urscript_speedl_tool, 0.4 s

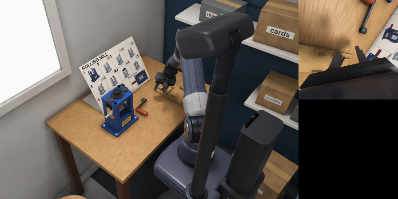R 60 1096 1258, -32 93 15, -95 -31 -7, 45. Base. Camera 1171, 0 68 73, 100 0 0

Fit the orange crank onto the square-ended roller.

speedl(in_tool([0.094, 0.069, 0.004, 0.16, 0.11, -0.67]), a=5)
rq_move(150)
set_base([0.000, 0.000, 0.000])
